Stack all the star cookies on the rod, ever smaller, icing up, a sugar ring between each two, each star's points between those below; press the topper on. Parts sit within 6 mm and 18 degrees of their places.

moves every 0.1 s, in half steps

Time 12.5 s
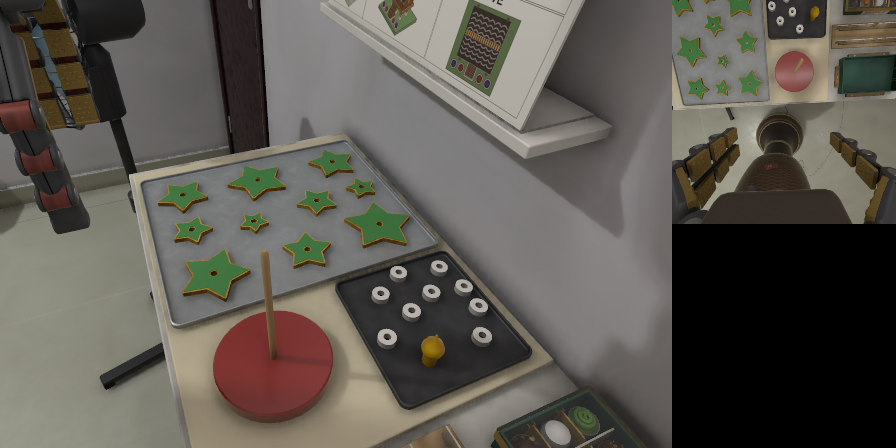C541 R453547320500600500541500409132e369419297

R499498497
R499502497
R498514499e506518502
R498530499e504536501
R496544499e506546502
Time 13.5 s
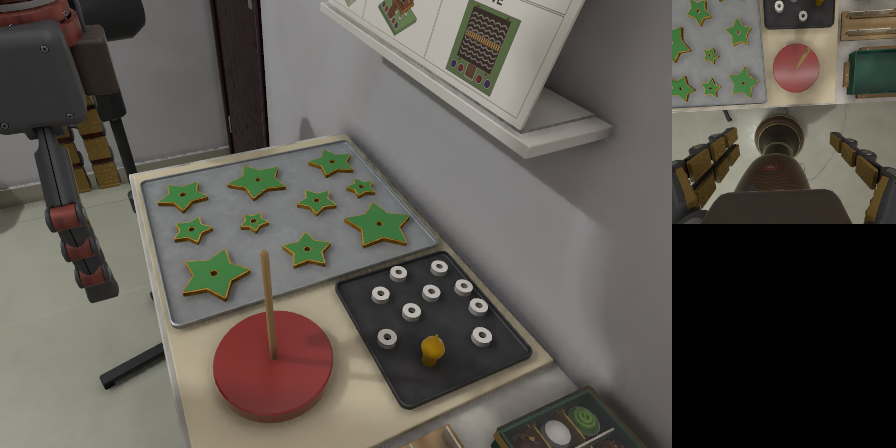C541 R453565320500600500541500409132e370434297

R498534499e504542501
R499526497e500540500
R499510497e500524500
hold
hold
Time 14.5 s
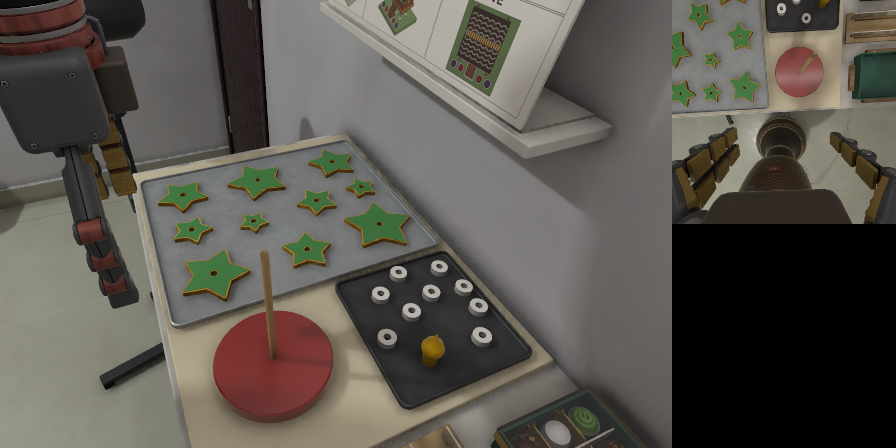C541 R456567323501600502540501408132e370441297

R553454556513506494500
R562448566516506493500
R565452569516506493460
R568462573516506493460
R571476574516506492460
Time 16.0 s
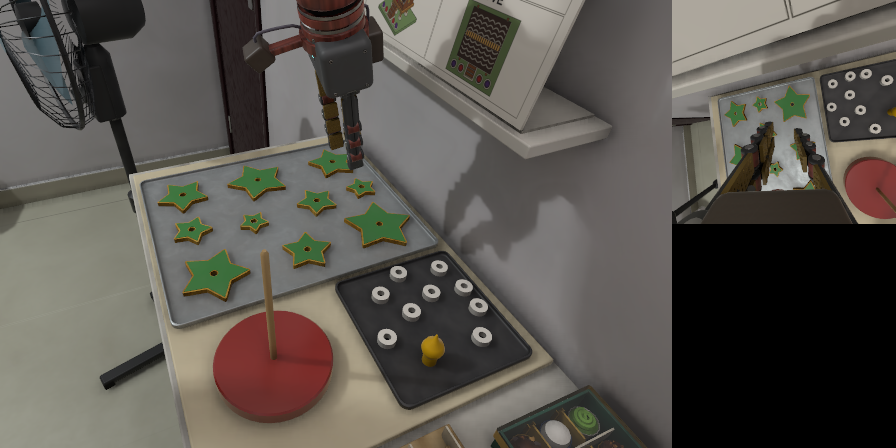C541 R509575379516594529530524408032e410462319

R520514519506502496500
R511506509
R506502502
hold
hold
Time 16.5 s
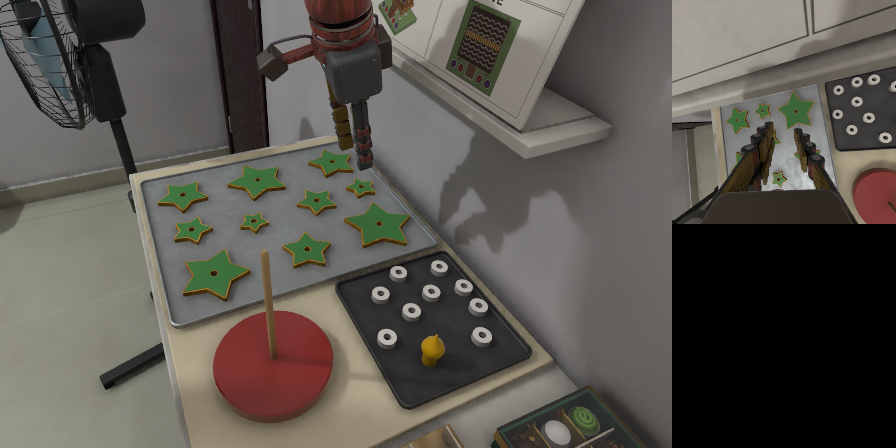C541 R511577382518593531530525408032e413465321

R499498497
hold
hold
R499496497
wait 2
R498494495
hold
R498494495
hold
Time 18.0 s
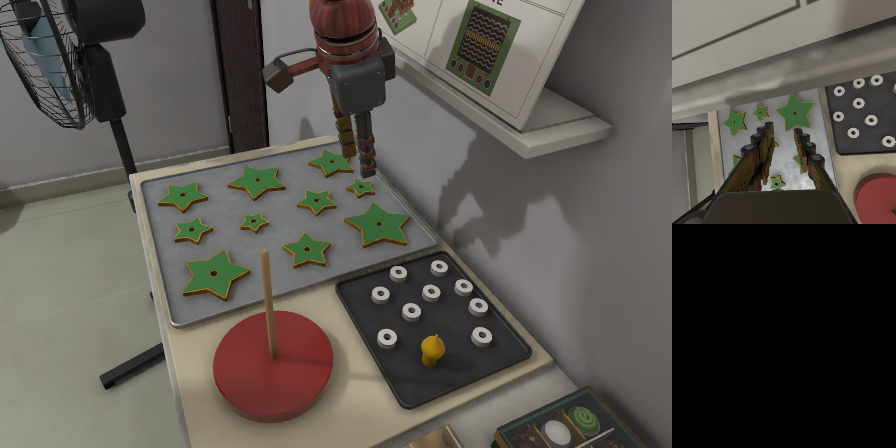C541 R513582382518593531530525408032e415467322

R531578508
R533584509500502500500
R528574505501502498500
R520554504
R513534501
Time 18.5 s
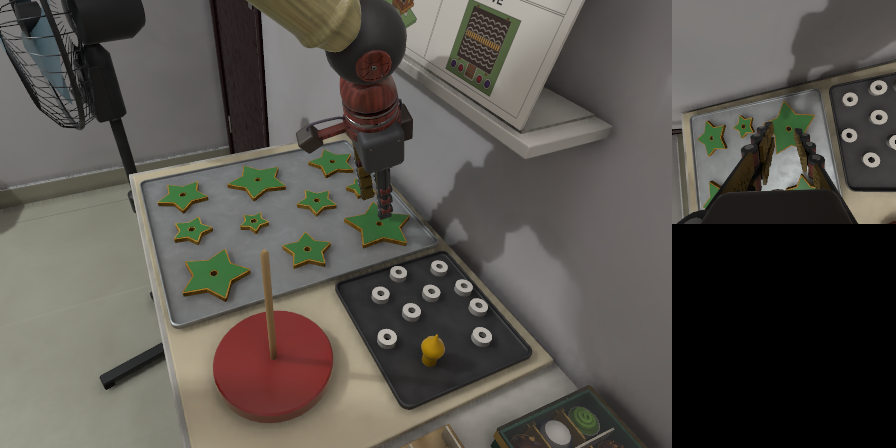C541 R521602385518593531529525408032e426481326

R506518500
R503510499
R501502498
R501500498
hold
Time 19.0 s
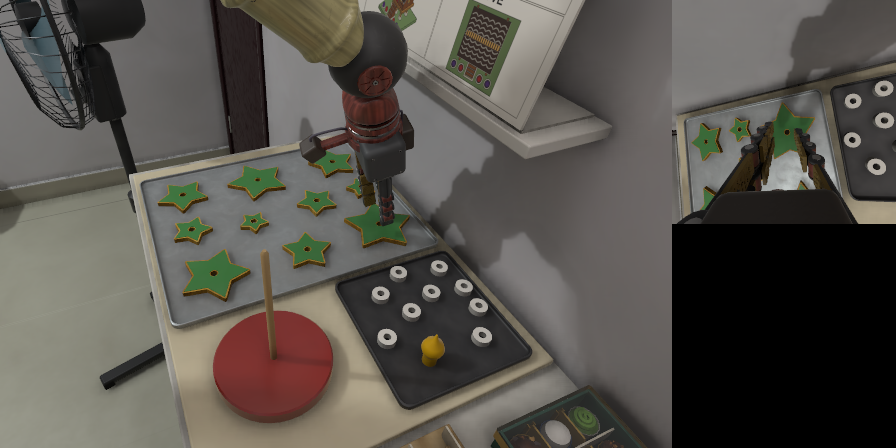C541 R522604385518593531529525408032e427483327

R499496497
hold
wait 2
R498500506
R498504514
R497510525
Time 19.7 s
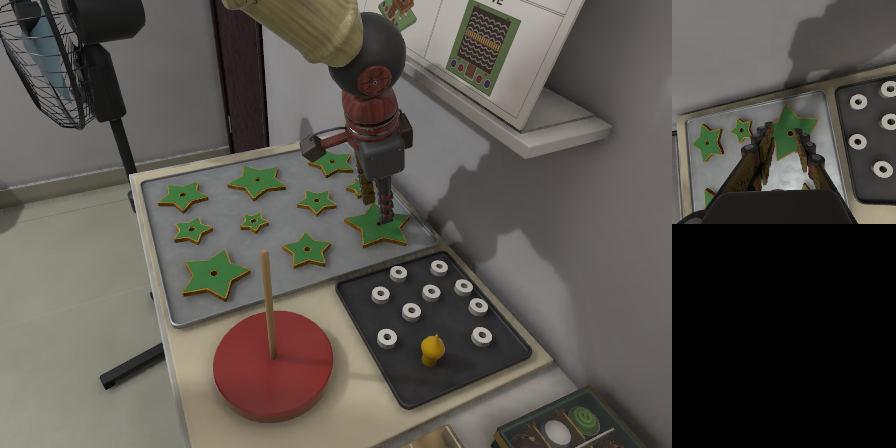C541 R522605388518593531529525408032e428484328

R497514529
R496516520
R497512507
R495506491
R492498482
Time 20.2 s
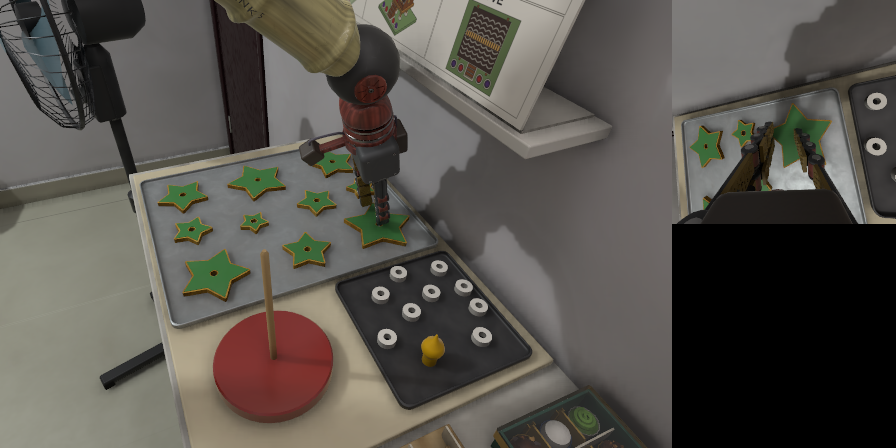C541 R521609391518593531529525408032e429487331

R489496478
R490494481500500500540
R494484489500502500540
R498476495498502499540
R498480495491506501540
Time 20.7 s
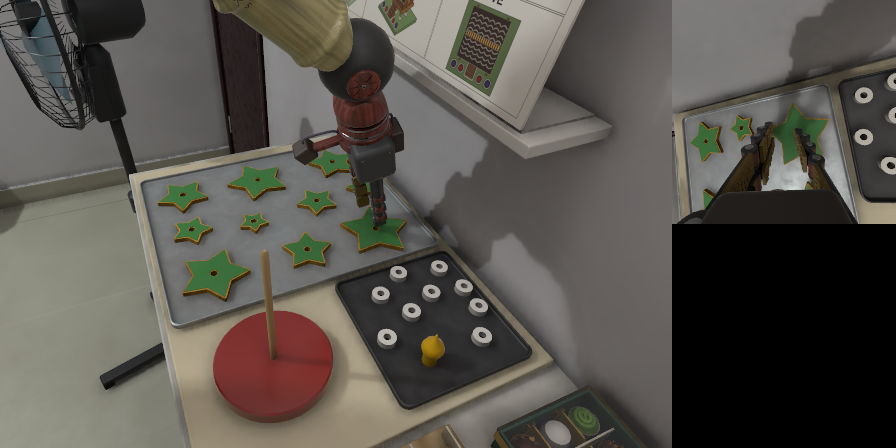C541 R520607388519594529528524407032e427484329

R497490492485510500540
R496498490480514503540
R493500486475518503540
R496498488477516499540
R495496491481512499540
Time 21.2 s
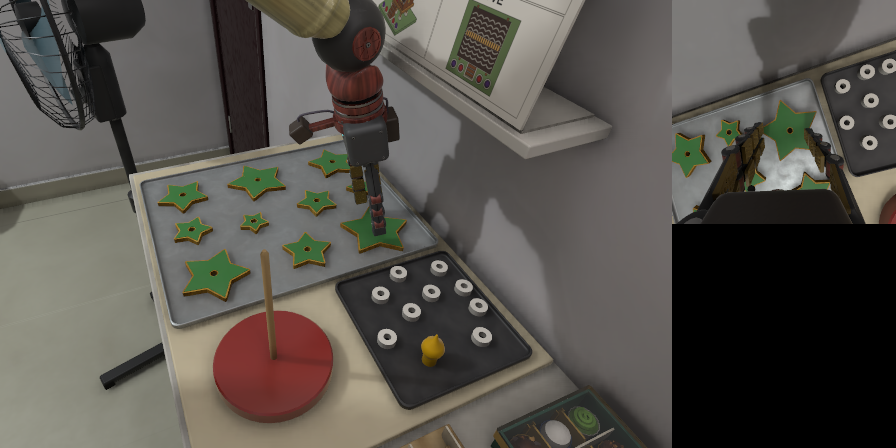C541 R519607386520598508515505401069e425484335

R495498491489508500540
R498496495494504500532
R500496496
hold
hold
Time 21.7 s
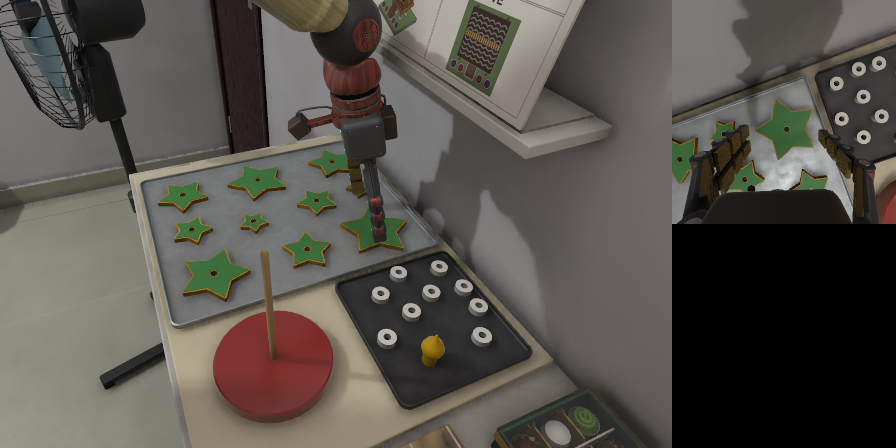C541 R519607385521598504512501401106e425485337

hold
hold
R501502498
R503508499
R503518499
R504524501500500500481
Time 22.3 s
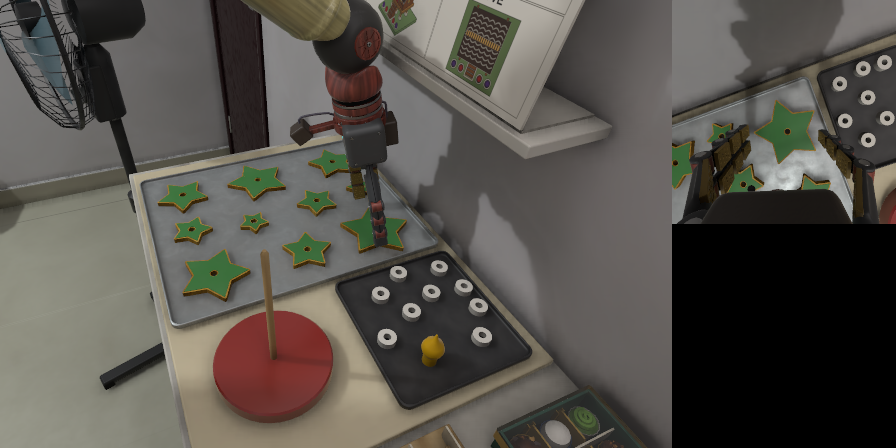C541 R519610385520598504512501401105e426487337

R503522499
R503514499
hold
hold
hold
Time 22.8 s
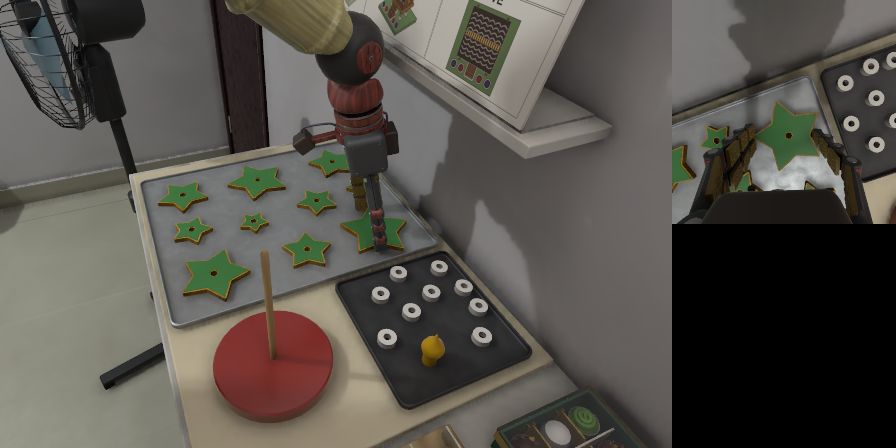C541 R520613386521598504512501401090e428490338

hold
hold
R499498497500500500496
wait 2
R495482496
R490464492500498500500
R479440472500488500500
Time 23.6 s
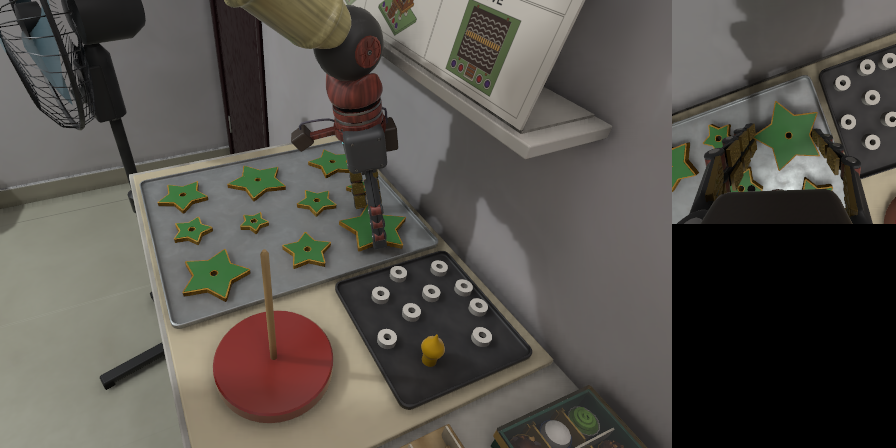C541 R519610385521598504513501401089e426487337

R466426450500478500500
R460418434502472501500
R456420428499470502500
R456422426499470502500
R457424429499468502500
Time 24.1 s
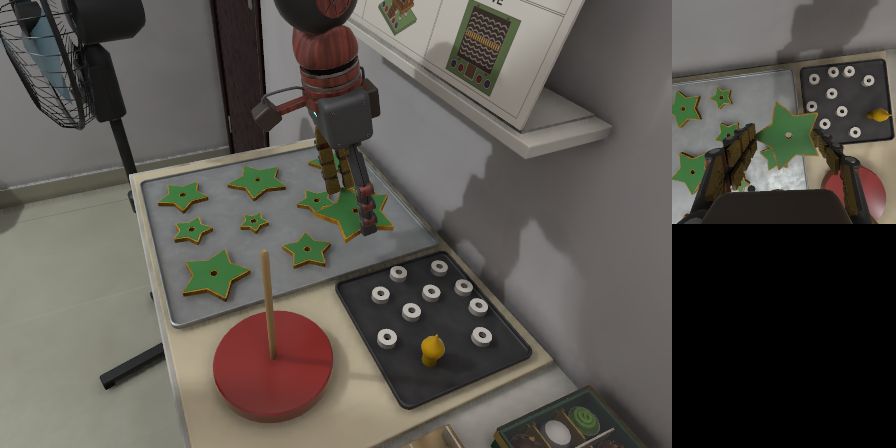C541 R509590369520598509537501407088e414467324

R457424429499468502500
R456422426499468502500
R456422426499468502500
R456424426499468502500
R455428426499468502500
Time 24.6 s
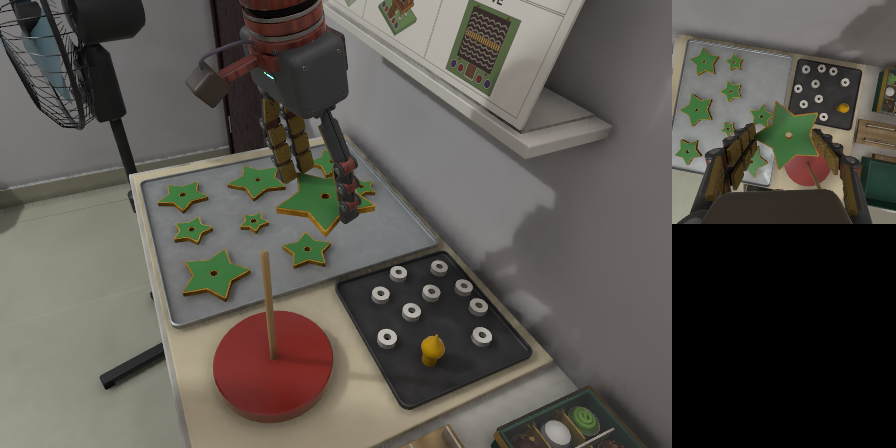C541 R498570350516598514563501422088e399452309

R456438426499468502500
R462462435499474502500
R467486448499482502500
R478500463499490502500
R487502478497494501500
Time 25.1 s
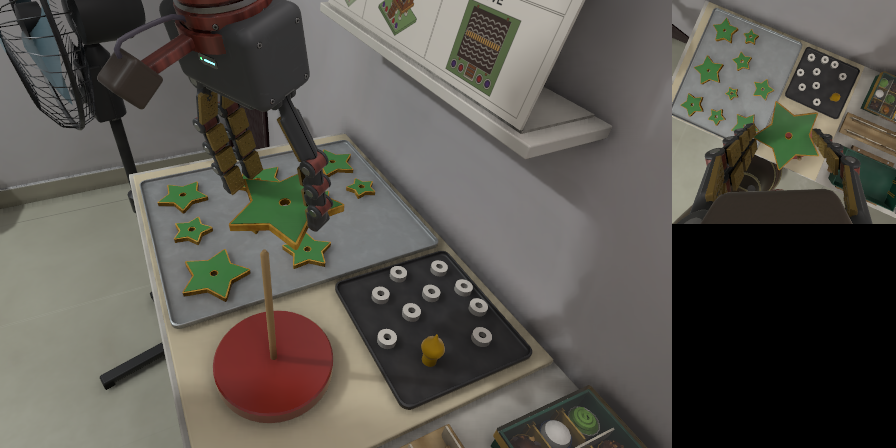C541 R489562335513598518578501437088e389447301

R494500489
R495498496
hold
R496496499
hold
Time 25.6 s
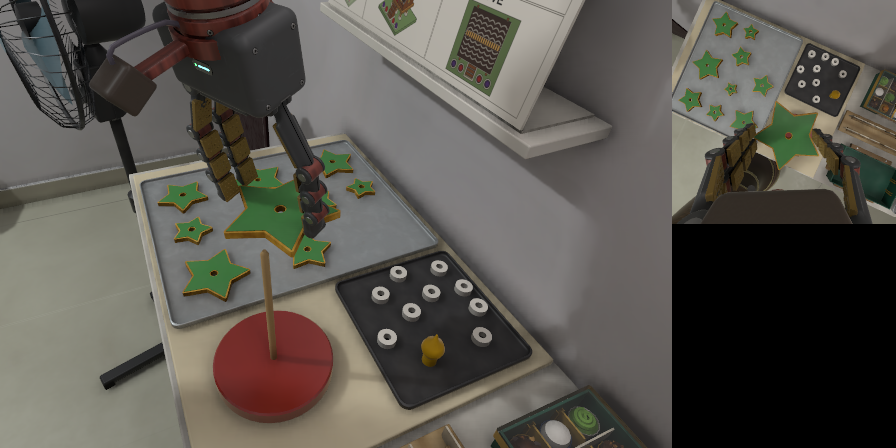C541 R488563334512598517579501438088e388446301

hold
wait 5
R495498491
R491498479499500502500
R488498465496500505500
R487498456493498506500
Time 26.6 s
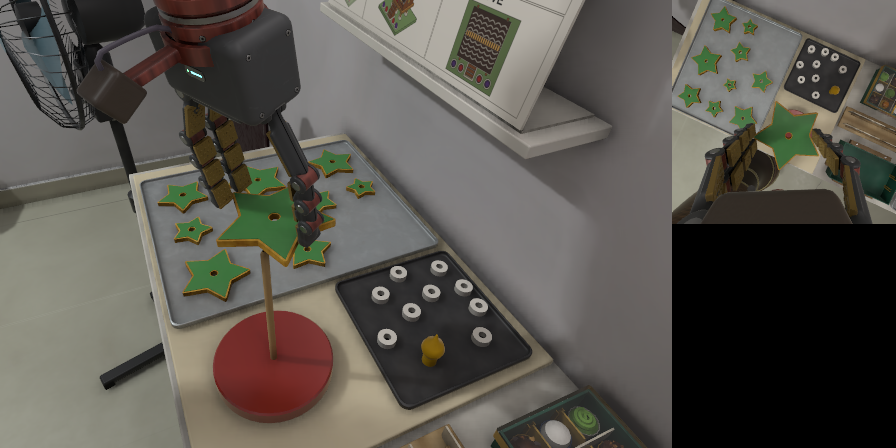C541 R486563330510598515579501438088e388446300

R490502461494498504500
R491506475497500503500
R494510489
R497514497
R498518499
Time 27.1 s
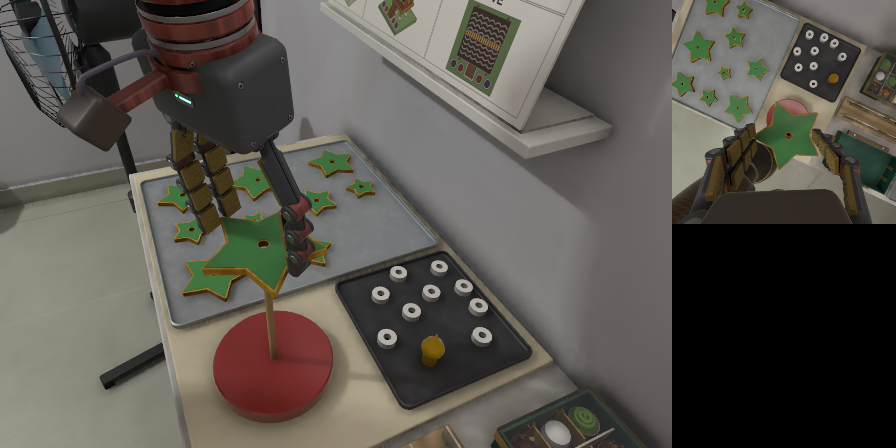C541 R485566324508599513579502439088e389447299

R498526499
R497540497
R496556499501500498500
R496570499507500492500
R496576499516500487500
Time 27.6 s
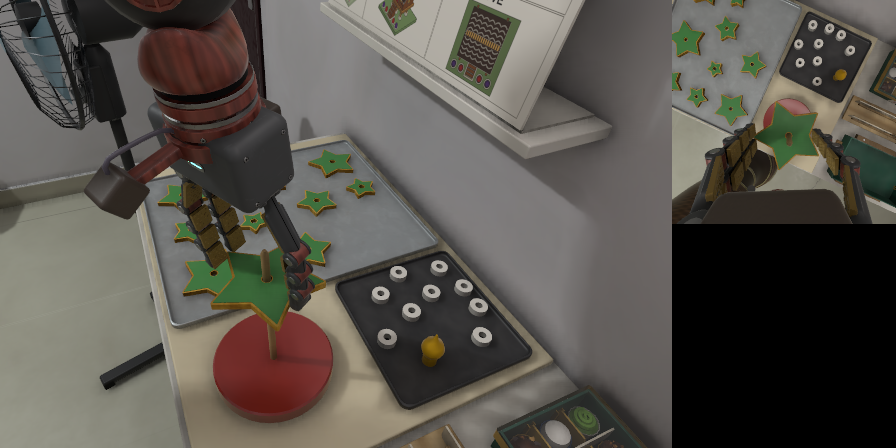C541 R485577324509599513579501439088e393450299

R495578496519500486500
R495574496517500485500
R497564497510500491500
R496550499504500495514
R498532499
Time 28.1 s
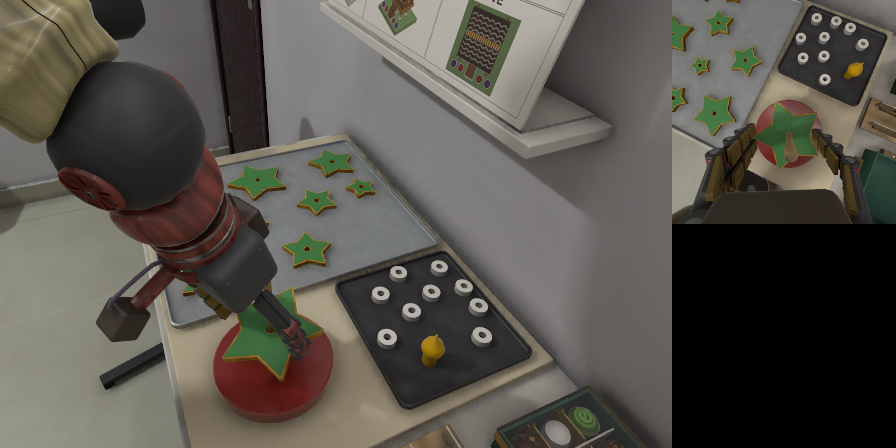C541 R484598323518595526579501439088e400457297

R496518499
hold
hold
hold
hold
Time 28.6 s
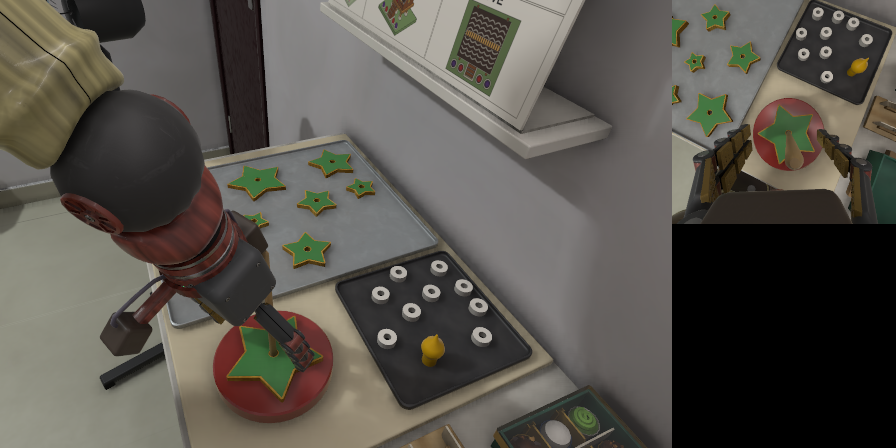C541 R484601323519595526579501439102e401458297

hold
hold
R501484503
R507472509
R522468531500502500500
R539474548499504502460
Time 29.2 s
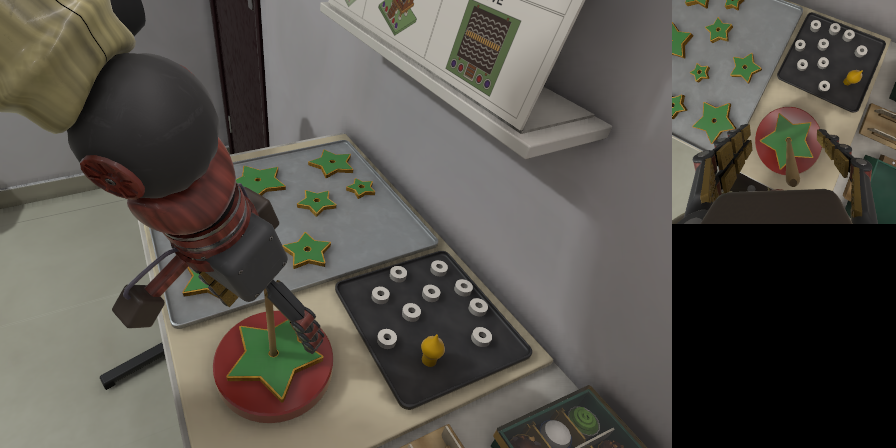C541 R488596328519595525578501438102e400457298

R542484545498510506460
R541488527497520507460
R532492511496528509500
R530492501496534511460
R527496498495536513460
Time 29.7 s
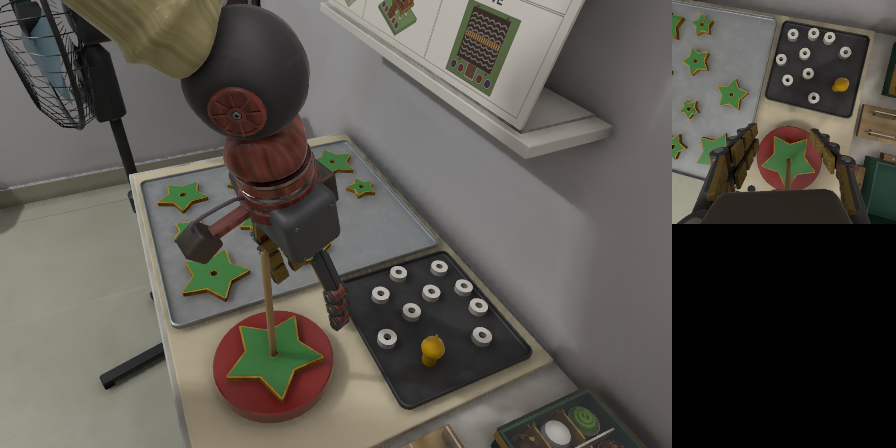C541 R497595333515597519564505424082e408459304

R529496497493536512460
R531498497493536512460
R531498497495536513468
R529498497495536513500
R529500497493536512500
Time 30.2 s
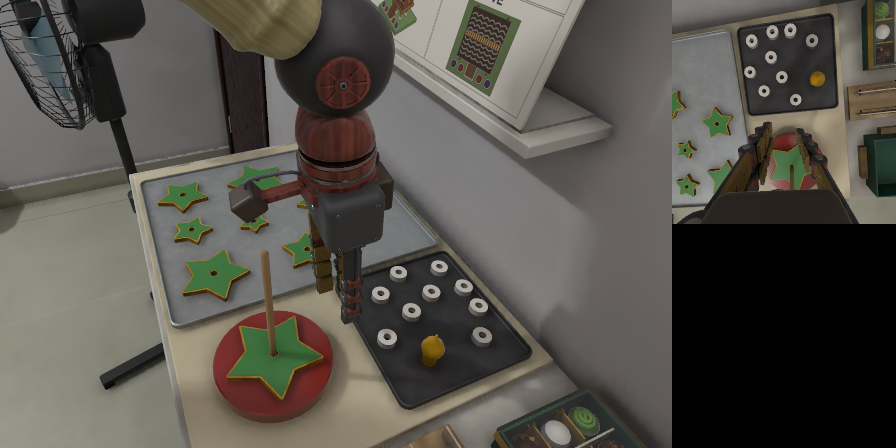C541 R506595333507599509534506406037e417465307

R535506499493536512500
R539516499495536513500
R546526499495536513500
R548534498494534510500
R544532498494528509500
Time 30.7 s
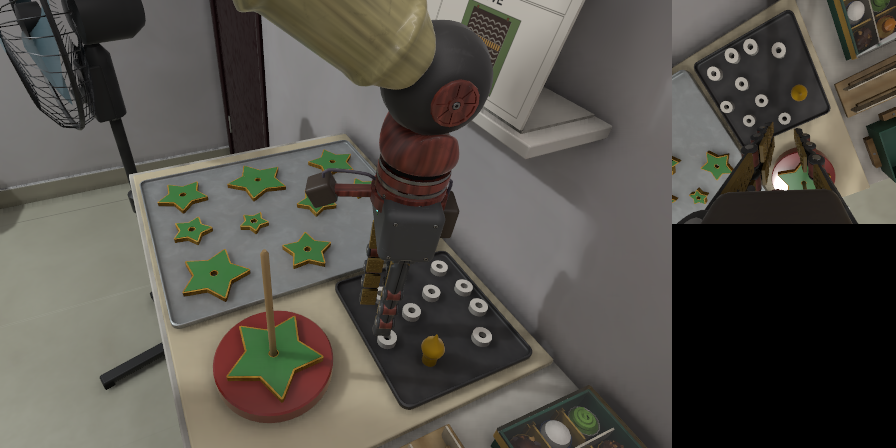C541 R519602332496600502498502400032e431478310

R533526498497522507500
R520516497499514504500
R510508497499508502500
R503500499
R500498500
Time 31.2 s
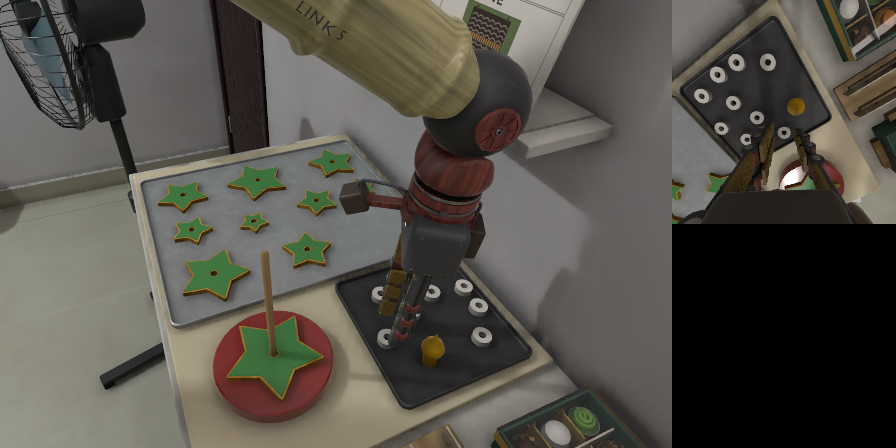C541 R524606332492600501489500401032e437487311

hold
hold
hold
R498502499
R496510500
R494518500500502500500
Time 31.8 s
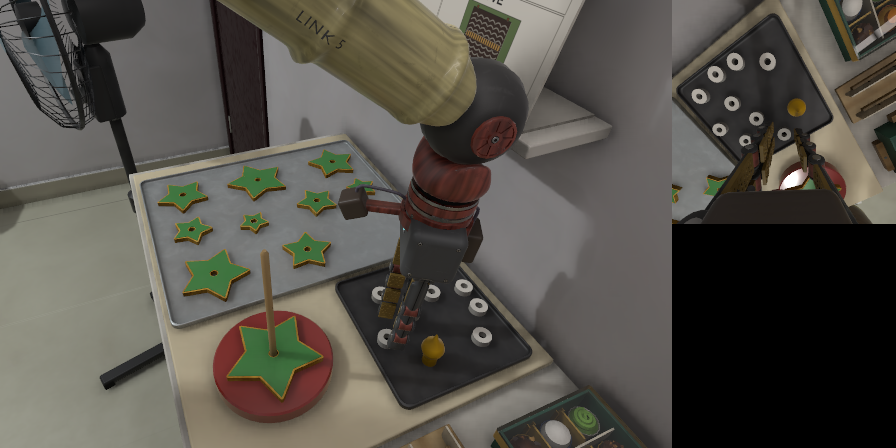C541 R524607332493600501489500401032e438487311

R494524500500502500486
R494520498
R496512499
R498504499
hold
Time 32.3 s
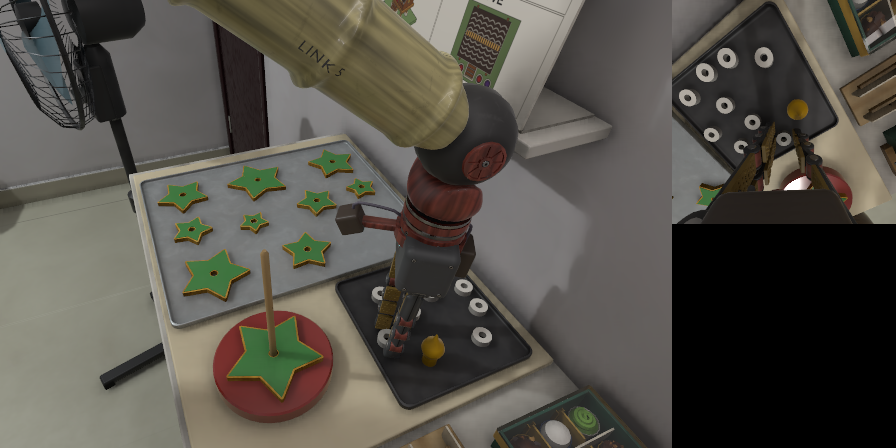C541 R523612332493600501488500401024e439489311

hold
hold
hold
R498496499501500498495
hold
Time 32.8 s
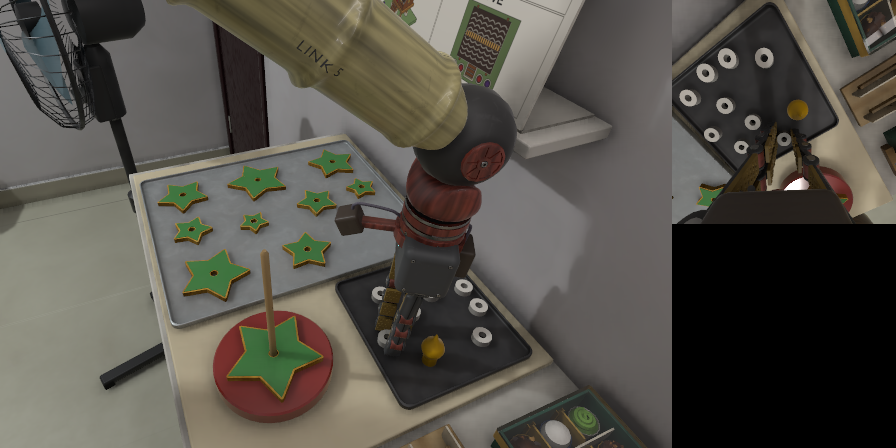C541 R523612332493600501488501401022e439489311

hold
R496482500
R494464500498498499500
R484438496498494499500
R470420494499490502500
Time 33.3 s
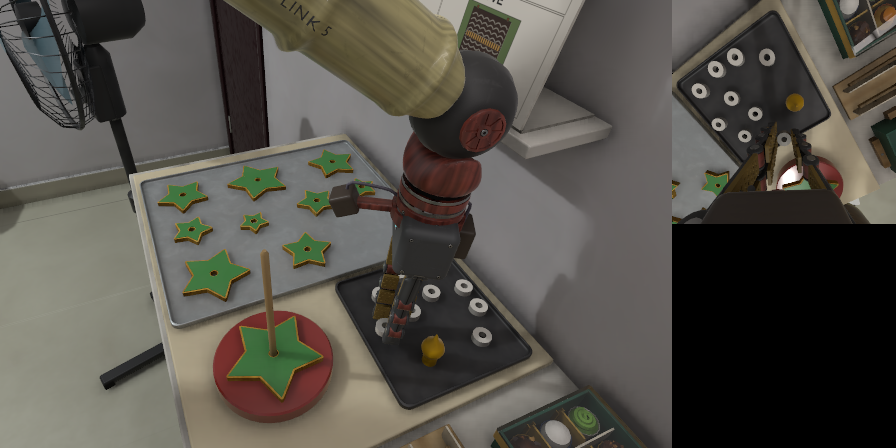C541 R521604331494600501491500400022e436485311

R463404491500486500500
R456402491499482502500
R454402490499482502500
R454404490499482502500
R454404490501482503500
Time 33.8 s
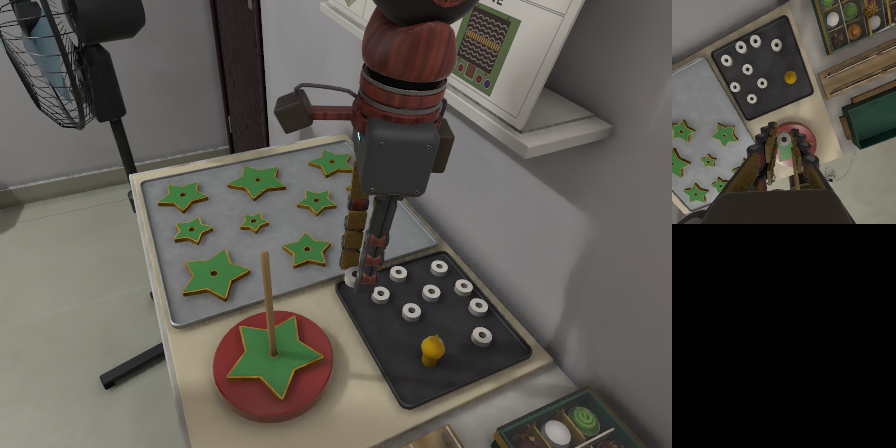C541 R510578329494600500507500400021e421467308

R454406490501482503500
R451414489499482502500
R445428486499484502500
R446456489499488502500
R454484490499492502500
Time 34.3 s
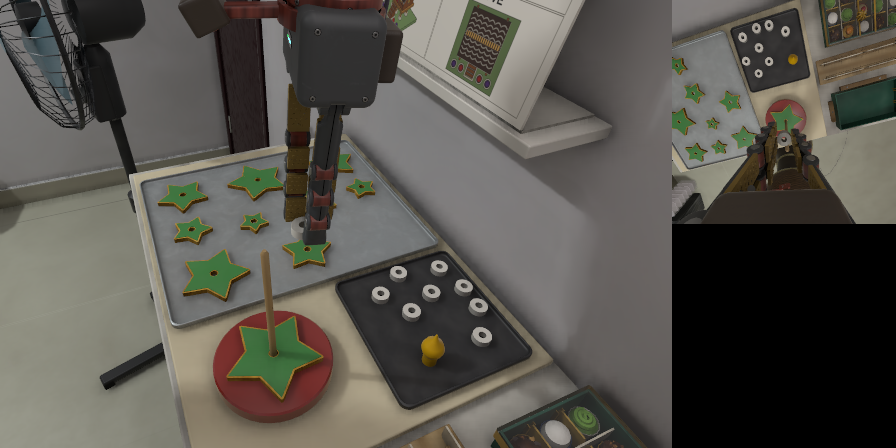C541 R496561326494600499521500402021e406454305

R468500494
R481502494500498500500
R489500496500498500500
hold
R496496499
